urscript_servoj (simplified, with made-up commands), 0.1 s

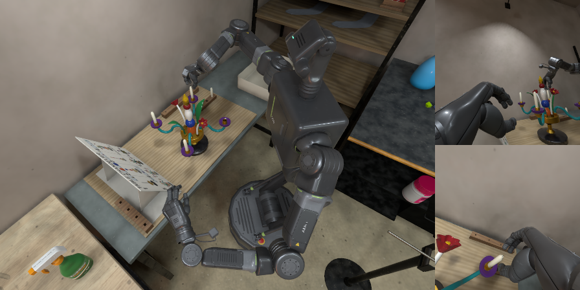R joints 104 73 -93 132 58 -111 109, 380 -378 1133, 11 -7 -99, 51 -85 11, 29, tips 15 25 125, 24 69 125, 6 69 126, -10 40 66, -21 39 60. L joints 28 41 -21 84 140 -65 -54, 464 166 1082, -10 -91 -41, -50 40 -77, 26, tips 15 -26 124, 24 -67 125, 7 -68 125, -10 -40 66, -21 -39 60. Torso joints 375. Base. Camera 349 559 1876, -5 -59 -80, -99 14 -4
right: servoj([1.8211, 1.2774, -1.6228, 2.3026, 1.0122, -1.9293, 1.9050])
right: rq_move(177)
right: set_thumb([0.015, 0.025, 0.125])
right: set_index([0.024, 0.069, 0.125])
right: set_middle([0.006, 0.069, 0.126])
right: set_ring([-0.010, 0.040, 0.066])
right: set_little([-0.021, 0.039, 0.060])
left: servoj([0.4855, 0.7086, -0.3583, 1.4582, 2.4440, -1.1347, -0.9453])
left: rq_move(186)
left: set_thumb([0.015, -0.026, 0.124])
left: set_index([0.024, -0.067, 0.125])
left: set_middle([0.007, -0.068, 0.125])
left: set_ring([-0.010, -0.040, 0.066])
left: set_little([-0.021, -0.039, 0.060])
set_torso([0.375])
set_base([0.000, 0.000, 0.0000])

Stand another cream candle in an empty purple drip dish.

right: servoj([1.9179, 1.2909, -1.6379, 2.2409, 1.1456, -1.9134, 1.8062])
right: set_index([0.023, 0.069, 0.126])
right: set_middle([0.006, 0.069, 0.125])
left: servoj([0.4864, 0.7098, -0.3582, 1.4609, 2.4439, -1.1330, -0.9427])
set_torso([0.374])
set_base([0.000, 0.000, -0.0002])
